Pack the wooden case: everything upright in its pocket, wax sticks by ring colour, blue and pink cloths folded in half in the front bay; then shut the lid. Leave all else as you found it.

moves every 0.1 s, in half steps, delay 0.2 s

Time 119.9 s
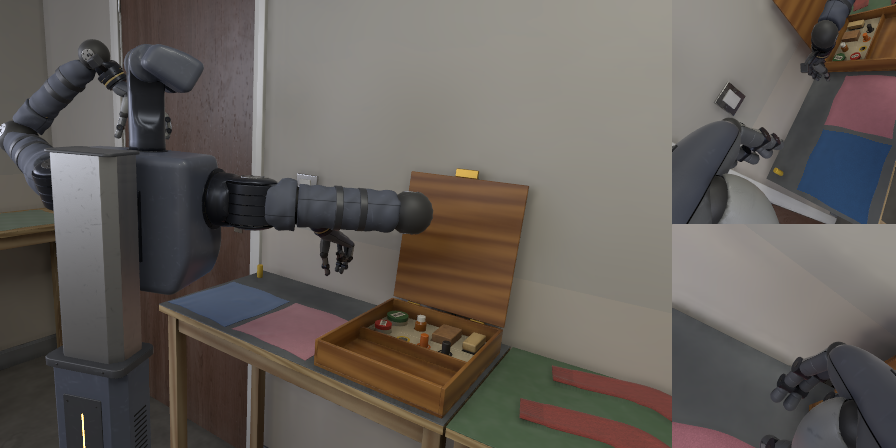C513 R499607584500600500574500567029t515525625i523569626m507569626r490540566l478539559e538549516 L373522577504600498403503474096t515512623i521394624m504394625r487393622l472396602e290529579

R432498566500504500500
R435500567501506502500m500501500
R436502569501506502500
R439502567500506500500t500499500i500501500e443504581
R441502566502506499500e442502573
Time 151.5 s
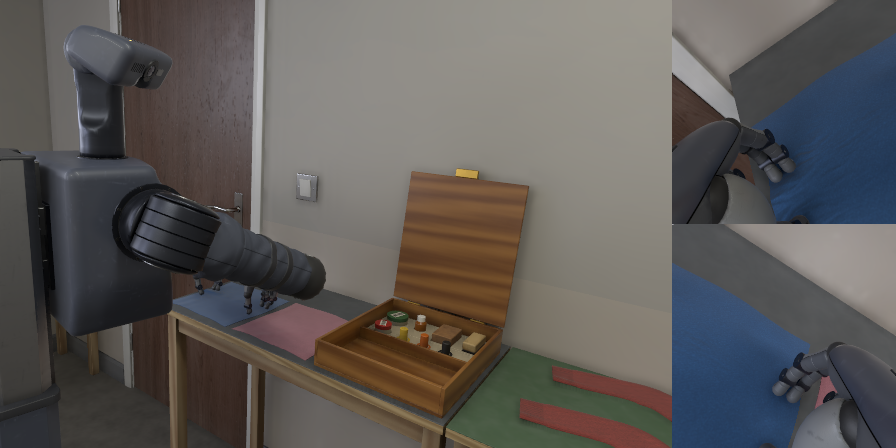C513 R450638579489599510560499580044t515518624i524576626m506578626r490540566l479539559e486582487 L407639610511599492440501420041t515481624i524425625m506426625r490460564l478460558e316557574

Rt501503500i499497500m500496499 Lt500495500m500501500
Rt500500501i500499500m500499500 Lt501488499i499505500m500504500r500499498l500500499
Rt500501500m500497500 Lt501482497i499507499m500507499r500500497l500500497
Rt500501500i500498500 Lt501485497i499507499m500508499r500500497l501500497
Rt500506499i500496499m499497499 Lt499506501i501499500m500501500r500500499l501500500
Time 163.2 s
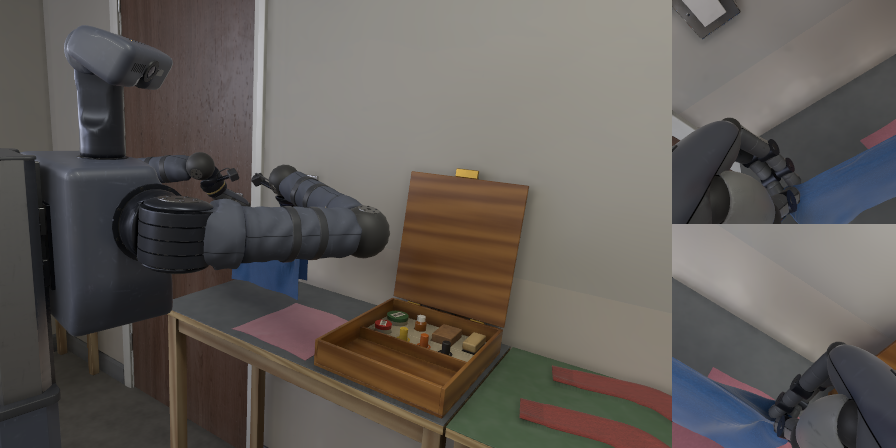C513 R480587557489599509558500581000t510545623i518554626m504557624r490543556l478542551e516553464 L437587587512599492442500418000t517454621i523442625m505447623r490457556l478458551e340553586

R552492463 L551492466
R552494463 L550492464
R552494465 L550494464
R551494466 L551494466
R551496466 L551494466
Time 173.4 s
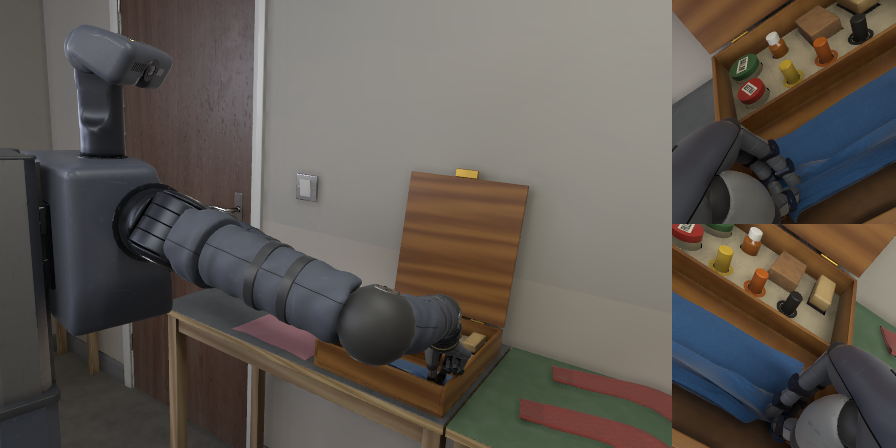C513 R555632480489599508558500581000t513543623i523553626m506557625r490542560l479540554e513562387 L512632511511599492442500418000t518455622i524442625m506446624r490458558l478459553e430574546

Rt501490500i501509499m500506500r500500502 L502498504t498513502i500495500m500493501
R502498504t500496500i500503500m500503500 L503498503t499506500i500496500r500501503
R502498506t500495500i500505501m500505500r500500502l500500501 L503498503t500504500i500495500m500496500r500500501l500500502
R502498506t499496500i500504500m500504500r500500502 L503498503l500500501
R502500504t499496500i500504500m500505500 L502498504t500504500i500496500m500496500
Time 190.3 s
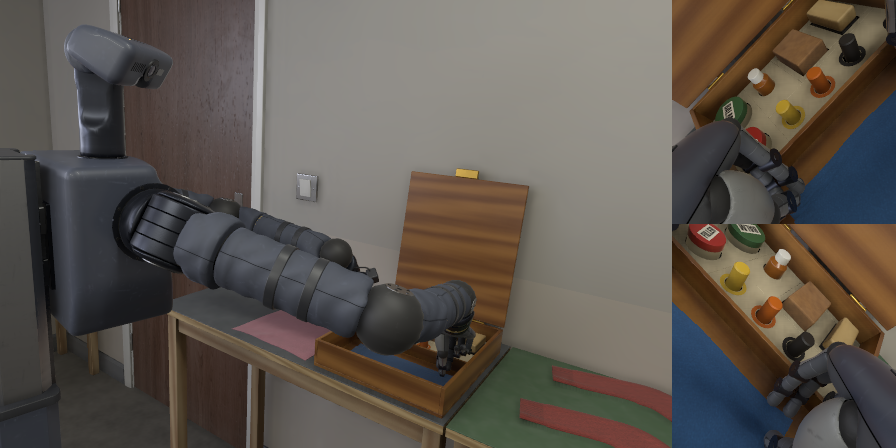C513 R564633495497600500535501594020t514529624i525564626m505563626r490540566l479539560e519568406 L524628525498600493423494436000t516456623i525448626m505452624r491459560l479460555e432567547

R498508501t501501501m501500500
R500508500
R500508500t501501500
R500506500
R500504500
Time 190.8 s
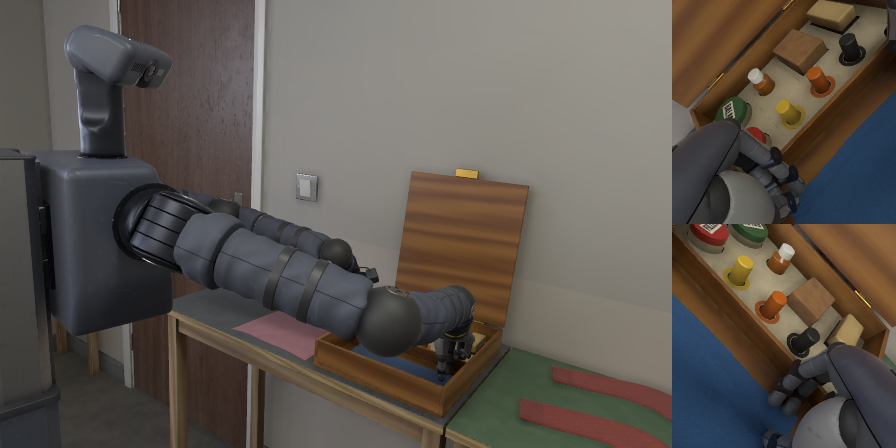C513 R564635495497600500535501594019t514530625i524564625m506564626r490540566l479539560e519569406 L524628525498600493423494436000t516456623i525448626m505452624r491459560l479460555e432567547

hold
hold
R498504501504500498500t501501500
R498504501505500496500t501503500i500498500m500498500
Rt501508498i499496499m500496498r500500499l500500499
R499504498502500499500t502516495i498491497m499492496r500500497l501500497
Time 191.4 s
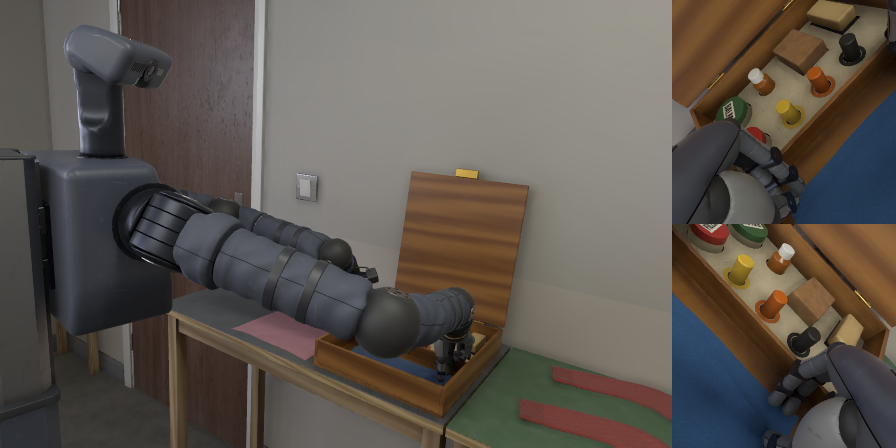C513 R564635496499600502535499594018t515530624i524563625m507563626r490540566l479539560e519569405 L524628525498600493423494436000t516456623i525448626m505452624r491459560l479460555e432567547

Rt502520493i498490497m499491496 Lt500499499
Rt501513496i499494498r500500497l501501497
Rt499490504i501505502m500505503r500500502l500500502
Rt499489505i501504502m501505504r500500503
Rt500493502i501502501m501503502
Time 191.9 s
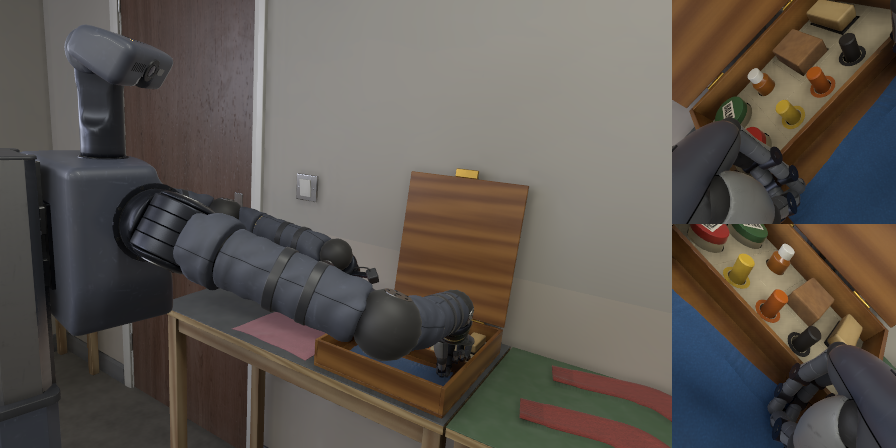C513 R564636496499600502535498594000t516544621i523556624m506555622r490540563l479539557e519569405 L524628525498600493423494436000t516456622i525448626m505452624r491459560l479460555e432567547

Rt500504499i500496499m500496499r500501498l500501499
Rt501508498i499494499m500494498r500500497l501500497
Rt500505499i499497499m500496499l501500497
Rt499491503i501504502m500504502r500500502l500500502
Rt499492503i501503501m500503502
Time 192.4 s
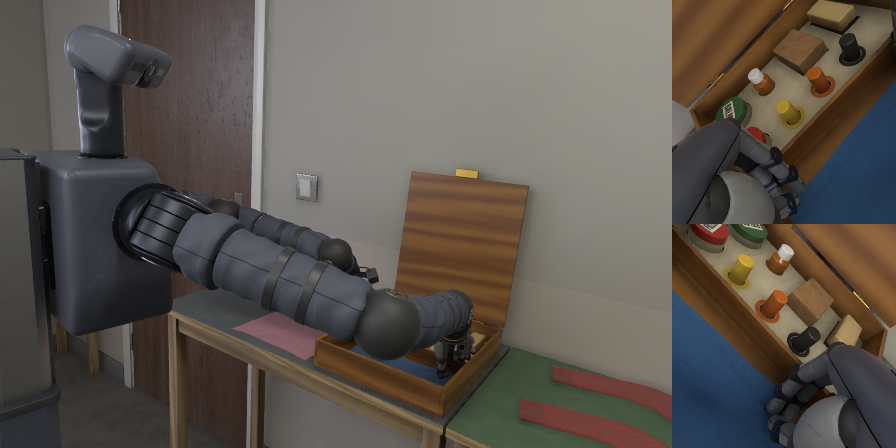C513 R564636495499600502535498594000t516544622i523555624m506554623r491540563l479539557e518569405 L524628525498600493423494436000t516456622i525448626m505452624r491459560l479460555e432567547

Rt500498501i501500500m500500501l500500502
Rt501506498i499495498m500495498r499500498l500500498
Rt501507498 Lt500498500i499502499
Rt500504499i500498500m500498499r500500497l501500497
Rt499493502i501503501m500504501r500500502l500500502
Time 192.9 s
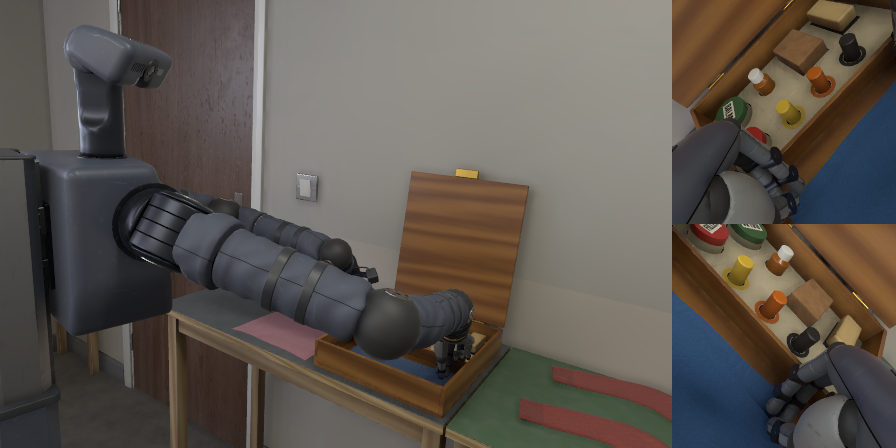C513 R564636495499600502535498594000t516543622i523554624m506553624r490540563l479539557e519569405 L524628525498600493423494436000t516456622i525449626m505452624r491459560l479460555e432567547

Rt499491502i501502501r500500502l500500502
Rt499490503m500503501
R500502500t499492503r500500502l500500501
Rt500493502
Rr500500501
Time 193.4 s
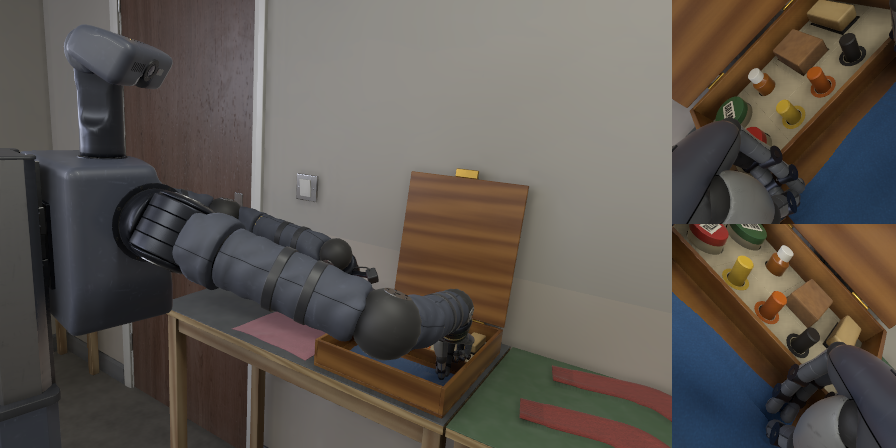C513 R564635496499600503535498594005t515537625i524557625m506557625r490540565l478539559e519569405 L524628525498600493423494436000t516456623i525448626m505451624r491459560l479460555e432567547

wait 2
R498506494
R495506493t500497500
R494506492
R494504492
R494504492t500497501
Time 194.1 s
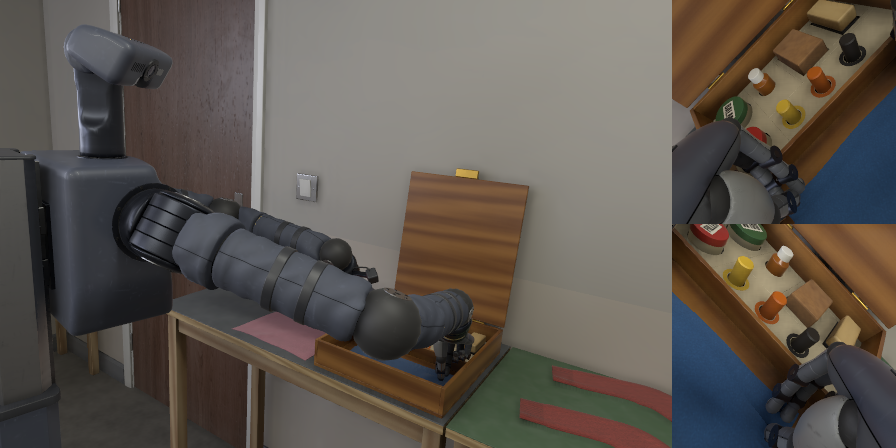C513 R563635495499600503535498594006t515536624i524556625m506557625r490540566l478539559e518569404 L524628525498600493423494436000t516456623i525448626m505451624r491459560l479460555e432567547

R495504493
R497504493t500498501
R496504491
R494504492
R495504493
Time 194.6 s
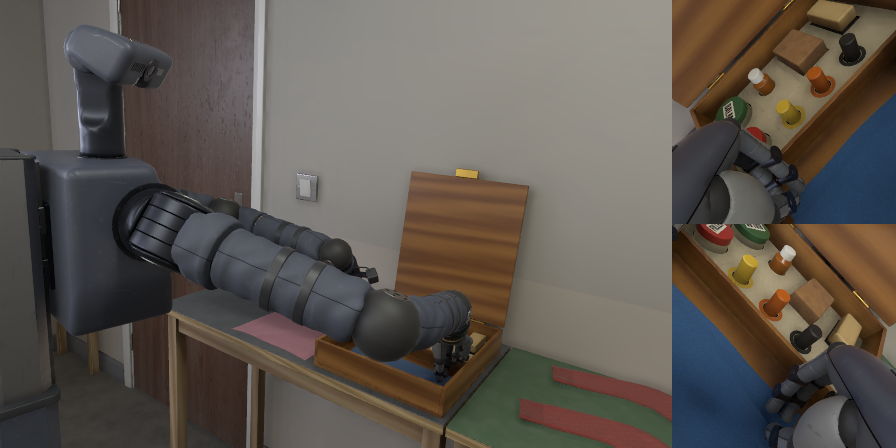C513 R562635493499600503535498594006t515536624i524556625m506557625r490540566l478539559e518569402 L524628525498600493423494436000t516456623i525448626m505451624r491459560l479460555e432567547

Lt499499499i499502500
hold
R499504498
Rt501498501
R499502498
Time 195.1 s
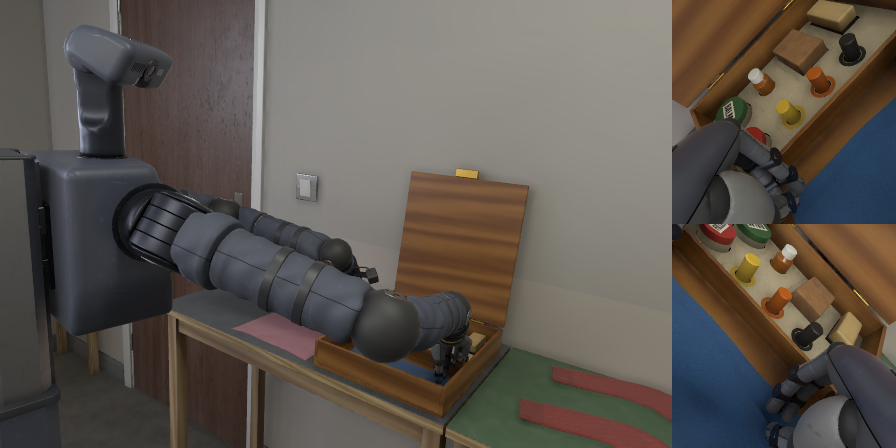C513 R562635492499600503535498594005t515536624i524556625m506557625r490540566l478539559e518568401 L524628525498600493423494436000t516456622i525448626m505451624r491459560l479460555e432567547

R499496498
R497488499 Lm501500500
R496484495
R491486489498500501500t500501499
R484490483t499502499 Lm500499500
R481496480498500501500
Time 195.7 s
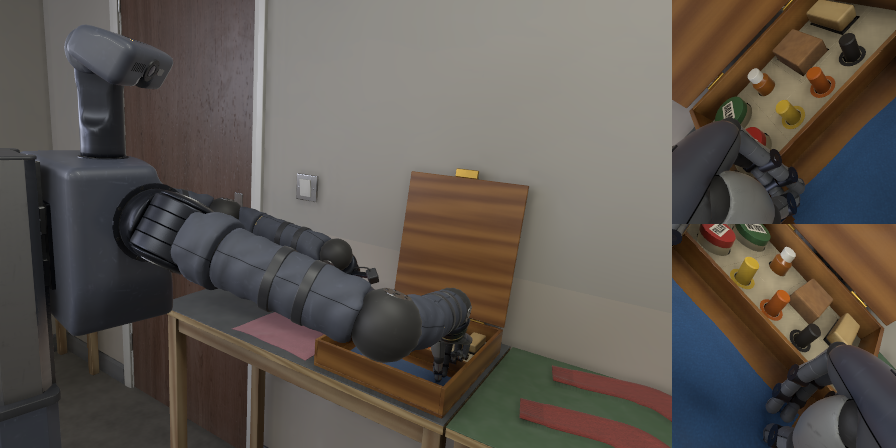C513 R561633491499600502535498594007t516535625i524556625m506557625r490540566l478539559e517567399 L524628525498600493423494436000t516456622i525448626m506451624r491459560l479460555e432567547

R482498479497498499500
R483500481
R487506486498500501500 Li499502499
R492512492
R497512499
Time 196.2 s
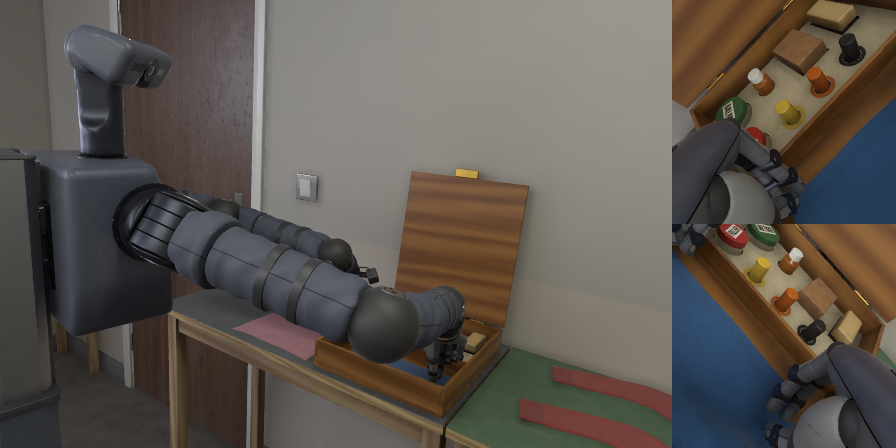C513 R557632486499600500535500594005t515536624i524556625m506557625r490540566l478539559e516565394 L524628525498600493423494436000t516456622i525448626m506451624r491459560l479460555e432567547

R500510500 Lt500499499
hold
hold
hold
R502500504
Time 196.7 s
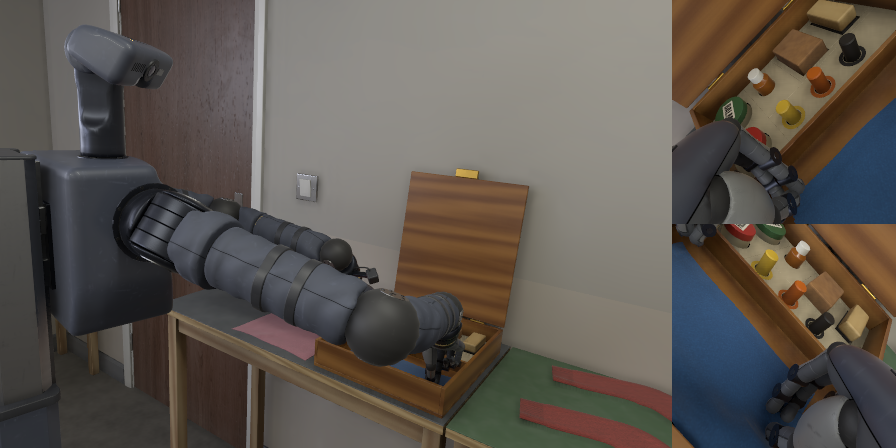C513 R556635485499600500535501594005t515536624i524556625m506557625r490540566l478539559e516565394 L524628525498600493423494436000t516457622i524448626m506451624r491459560l479460555e432567547

R502500506 Lt500499500
R503500507
R505500507
R505500507
R504498505
R502498506
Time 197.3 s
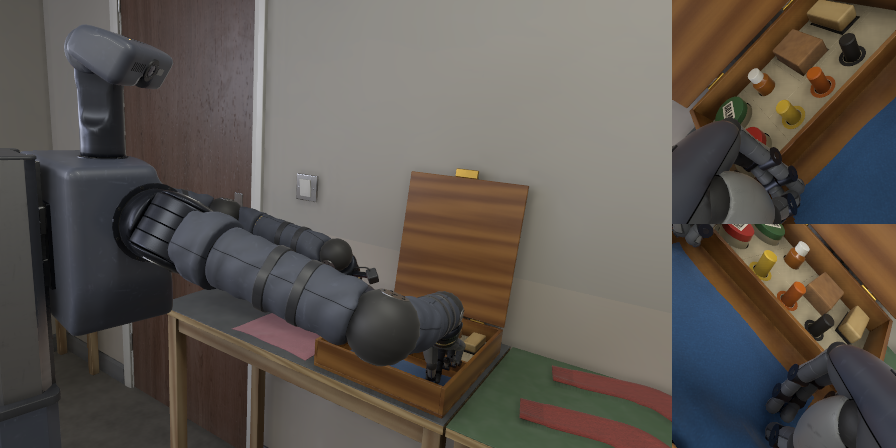C513 R557635487499600500535501594005t515536624i524556625m506557625r490540566l478539559e516566396 L524628525498600493423494436000t516457622i524448626m506451624r491459560l479460555e432567547

R503500507
R505500507
R504498505
R502498504
hold
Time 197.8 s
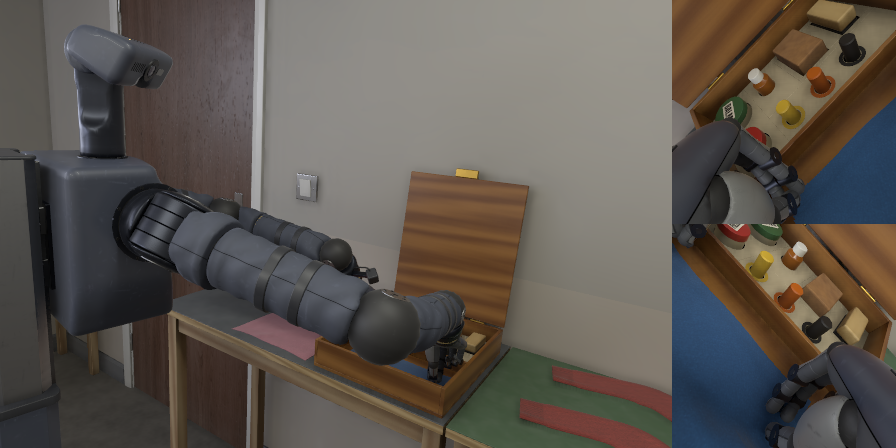C513 R558635488499600500535501594005t515536624i524556625m506557625r490540566l478539559e517567397 L524628525498600493423494436000t516457622i524448626m506451624r491459560l479460555e432567547

hold
R499502498
R497504497
R497502497
hold
R501500502
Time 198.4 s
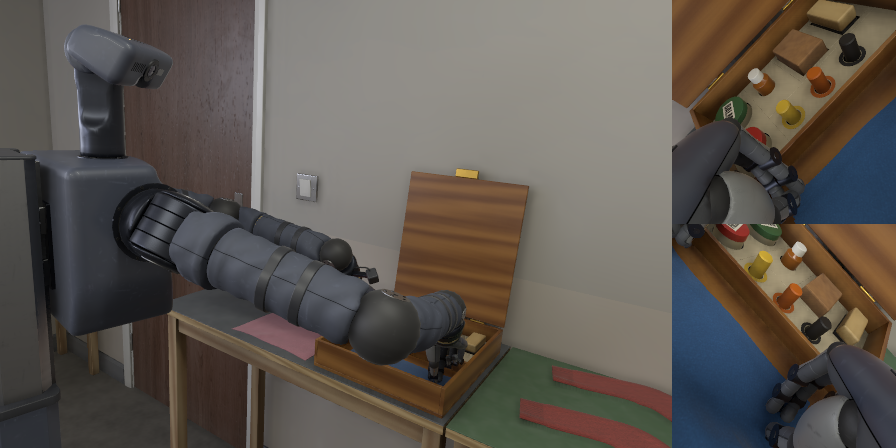C513 R558635488499600500535501594005t515537624i524556625m506557625r490540566l478539559e517567397 L524628525498600493423494436000t516457622i524448626m506451624r491459560l479460555e432567547

R502500504
R502500506
R504500505
R504500505
R504500505
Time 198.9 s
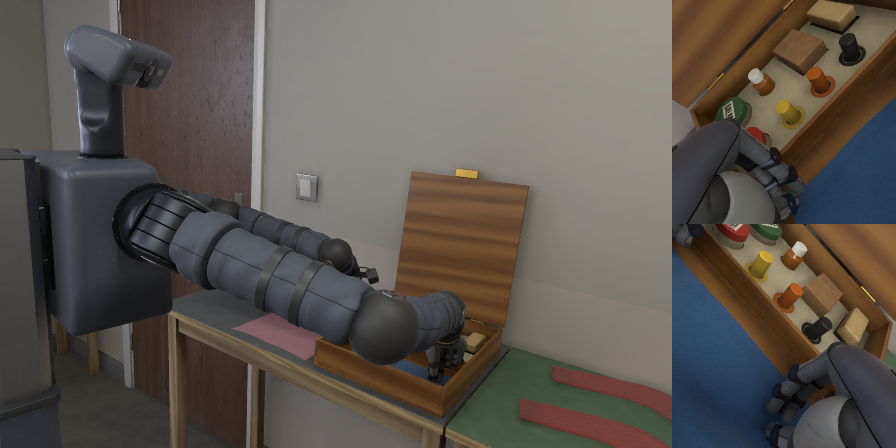C513 R559635489499600500535501594005t515537624i524556625m506557625r490540566l478539559e517567398 L524628525498600493423494436000t516457622i524448626m506451624r491459560l479460555e432567547

R502500506
R502500506
hold
hold
hold
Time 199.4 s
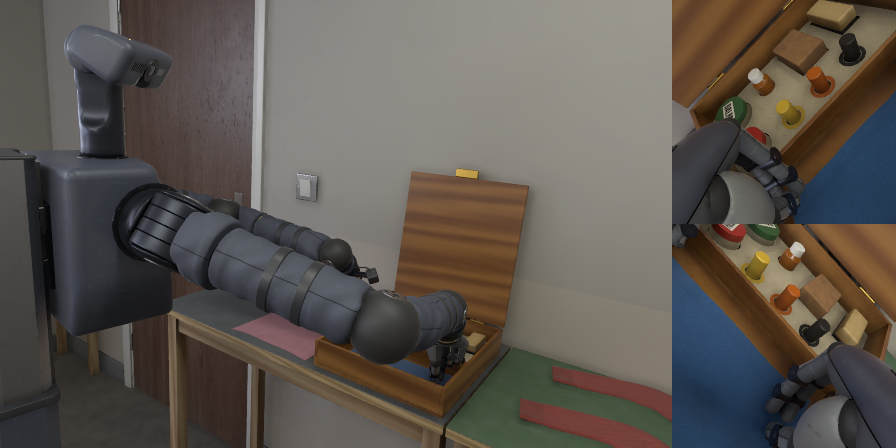C513 R560635490499600500535501594005t515537624i524556625m506557625r490540566l478539559e517568399 L524628525498600493423494436000t516457622i524448626m506451624r491459560l479460555e432567547

R500494500
R500490500t500499500i500502500m500501500
R502490504
R505492507498500501500t500496500i500504500m500504500
R507494512e507494517
R510498513498500501500t500496500i500504500m500504500
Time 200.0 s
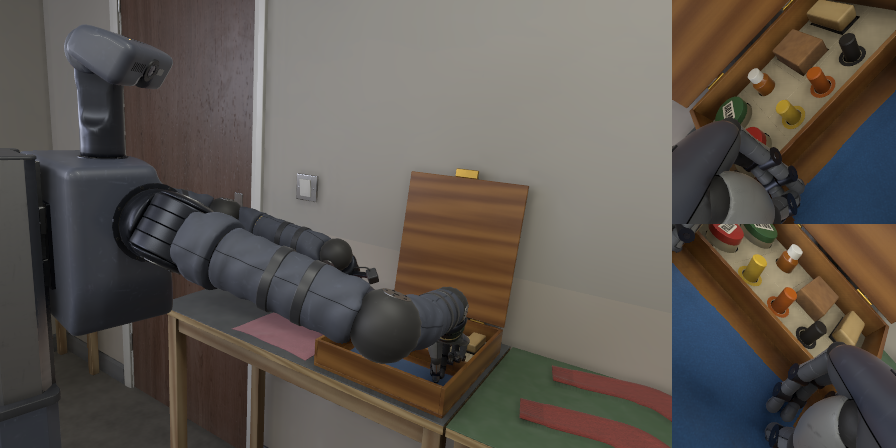C513 R560634491499600500535501594007t515536624i524558625m506558625r490540566l478539559e518567400 L524628525498600493423494436000t516457622i524448626m506451624r491459560l479460555e432567547

R511498515t500497500i500503500m500503500
R510500513498500501500t500496500i500504500m500504500
R509498511
R509500511497500499500
R505504507
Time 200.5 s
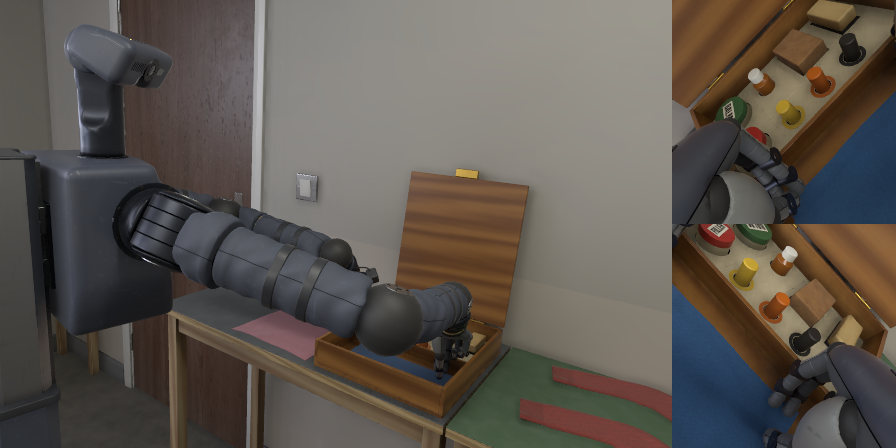C513 R563633494498600498535503594019t514530624i524564625m506564625r490540566l478539559e519568405 L524628525498600493423494436000t516457622i524448626m506451624r491459560l479460555e432567547

R501506502
R498508501
R499510498
R499508498
R498506501
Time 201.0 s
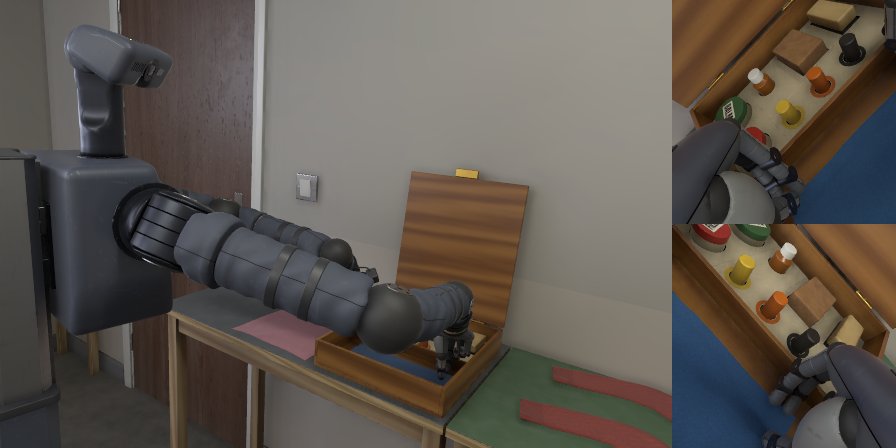C513 R564635495498600497535504594021t514529624i524565625m506565625r490540566l478539559e519568407 L524628525498600493423494436000t516457622i524448626m506451624r491459560l479460555e432567547

R499504503
hold
R500502500t501500500
Ri500501501
Rt501502500i500499500m500498500
R501502502t501508498i499498499m500497499r500500499
R502502504498500501500t502516496i499494498m500494498r500500497l501500497
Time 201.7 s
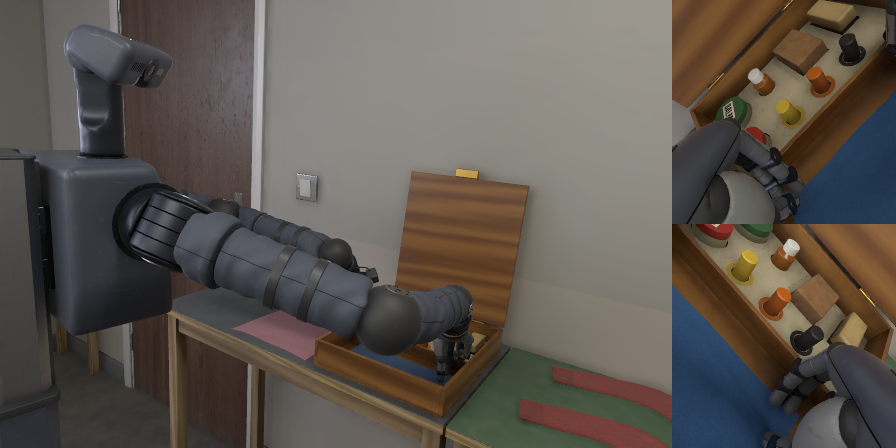C513 R564636495498600497535504594021t514528624i524564625m506565625r490540566l478539559e519569407 L524628525498600493423494436000t516457622i524448626m506451624r491459560l479460555e432567547

Rt502519494i499492498m499493497
Rt502517494i499493498m499493497r500500497
R501500502t502515494i499492498m499493497r500500497l501501498
Rt501508497m500495499r500500497l501501498
R501498502t498484506i501504502m501505504r500500504l500500504
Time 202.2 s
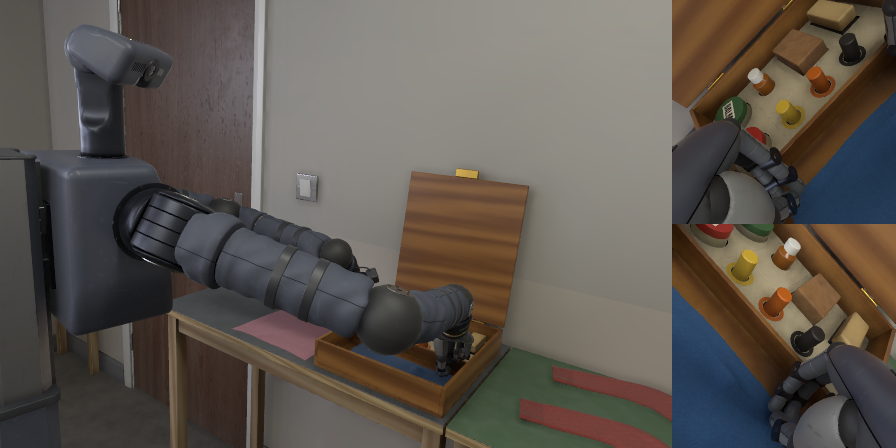C513 R564636496498600496535504594000t517548619i523557623m506556622r490540563l479539556e519569408 L524628525498600493423494436000t516457622i524448626m506451624r491459560l479460555e432567547

Rt499486505i501502502m501504504
R500500504498500501500t499492503i500502501m500504502r500500504l500499503
R500500504t500496501i500500501m500500501l500500501
hold
R501502502t500500501i501498501m500498501
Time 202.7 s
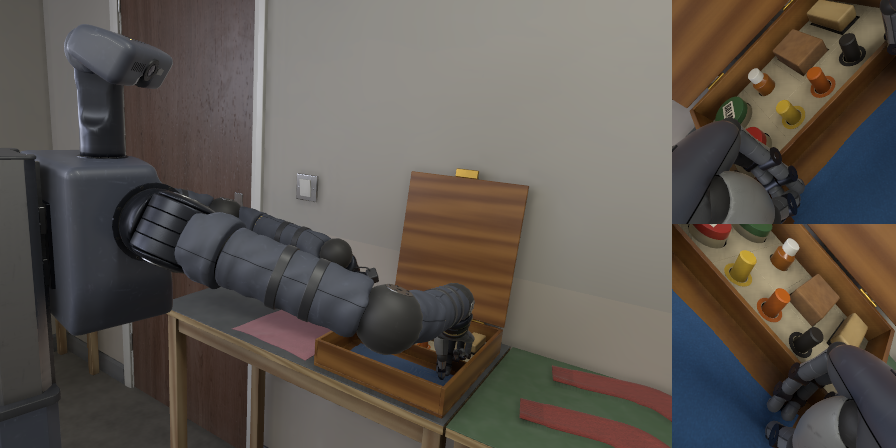C513 R564636497498600495535505594006t515537623i523558625m506558625r490540566l479539559e520569409 L524628525498600493423494436000t516457622i524448626m506451624r491459560l479460555e432567547

R502502504t501509498i500497499m500497499r500500499l500500499
R502502504498500501500t502520493i499493497m500492496r500500497l500500497
Rt502522491i498491496m500490495l501500497
R501500502t499493502i501502501m500503501r500500501l500500501
Rt499491503i501503502m500504503l500500502
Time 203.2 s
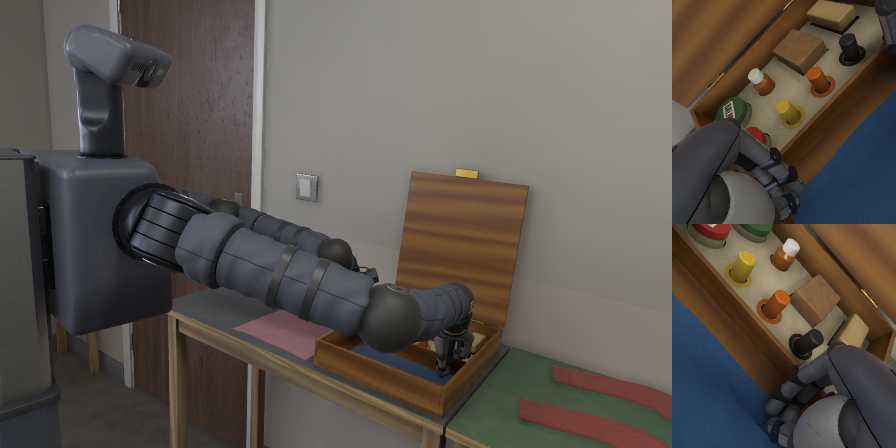C513 R564636497497600495535506594000t516545621i523554624m506553623r490540564l479539558e520569410 L524628525498600493423494436000t516457622i524448626m506451624r491459560l479460555e432567547

Ri501503502m500504502
Ri501503501
Ri500503501m500502501
hold
R500500500i500503501m500503501 L499500498
R499494498 L495504493502500499500t500503500i500499500m500496501r499500502l500500501
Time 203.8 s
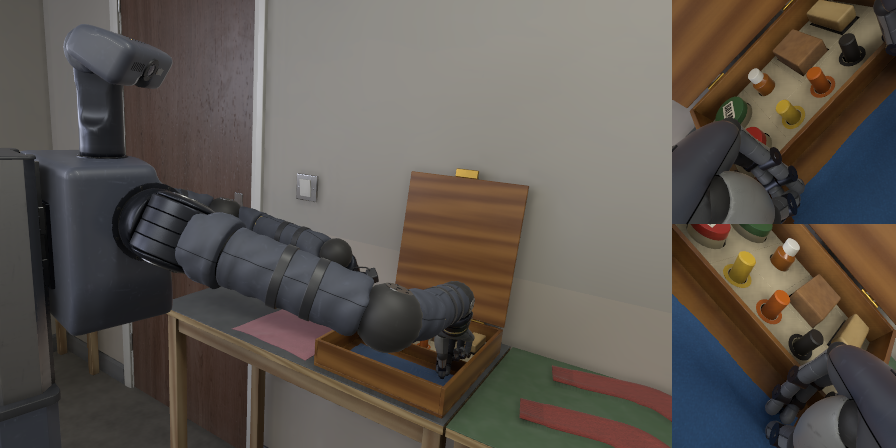C513 R564636497497600495535506594003t515537624i523556625m506556625r490540566l478539559e520569410 L524628524498600493423494436000t516457622i524448626m506451624r491459560l479460555e432567547

R498488496t500499500i501503500m500503500 L493506488t499509501i501494500m500491502r500502503l500500502
R495486493i500501500m500501500 L489508485502500499500t499511501i502490501m500489502r500502504
R491488489502500499500t500498500i500501499 L489508483504500498500t499511501i500490500m500490501r500501503l500500502
R487492484t500498500 L489506483t500506501i499494500m500494500l500500502
R484496478503500501500t500497500i500502499m500502499 L490506482502500499500t500504500i499496499m500495499r500499501
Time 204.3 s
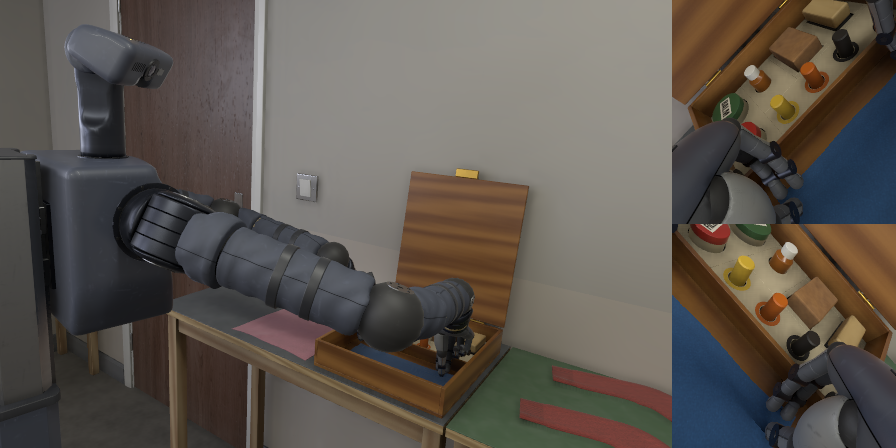C513 R563633496498600495535505594007t515536624i524559626m506559626r490540566l478539559e520568407 L522630522499600495423496436012t515467623i525440626m506440626r490461564l479460557e432568547

R484500478503500501500i500502500 L491508484502500499500m500498500r500499501
R486500478503500501500t500496500i500503500m500504500 L492510486502500499500t500501500m500498500l500501501
R484498478504500498500 L492510486
R484500478t500497500i500503500m500503500 L493510488t500500501
R488504481503500501500 L494510492i499500500e497516497
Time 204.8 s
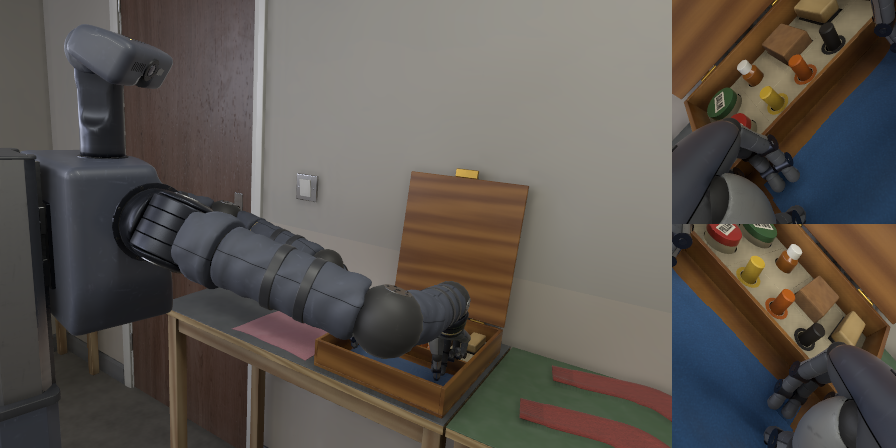C513 R559633490498600498535503594015t515532624i524562625m506562625r490540566l478539559e518566399 L519632517500600497423498436020t515471624i524436625m506436626r490460566l478461559e432569546

R490506487m500501500 L498510494m501501500e494522496
R495510493 L500512500t500499500e494522496
R499512498 L501510502e498516494
R500510500 L498510501
R500508500 L500506500
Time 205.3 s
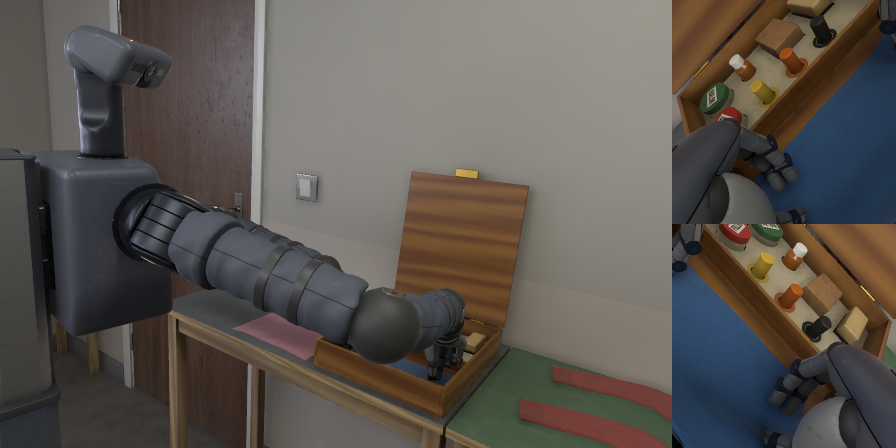C513 R557635487497600499535502594019t515530624i524564625m506564625r490540566l478539559e516566396 L519635516500600497423498436019t515470624i523436625m507436626r490460566l478461559e431574545

L500504500
R501502502
R502502506 L502502504
R506502508 L503502507m499499500
R507502510t501500500 L506500508
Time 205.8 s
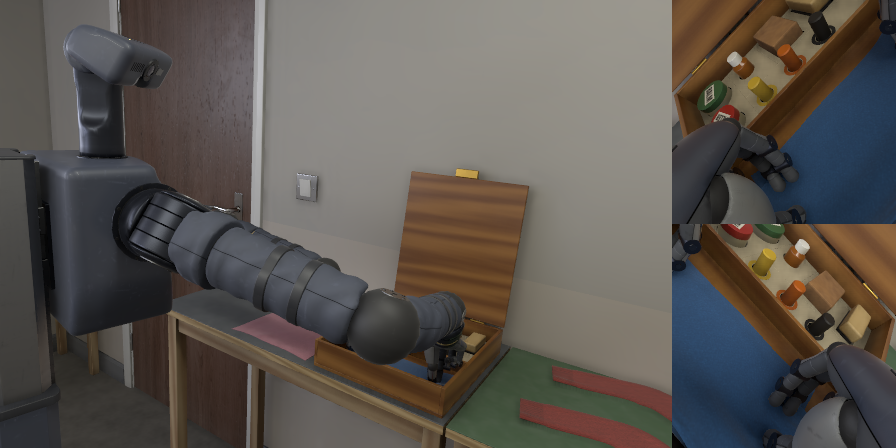C513 R557636487497600499535502594018t514530624i524564625m506563625r490540566l478539559e517567397 L519636516500600497423498436019t515470624i523436625m507437625r490460566l478461559e431574545

R507502510i500500501 L506500508
R507502510m500502501 L505502507
R507502510 L505500507
R507502510i500501500 L506500508
R507502510m500502501 L506502508m501499500
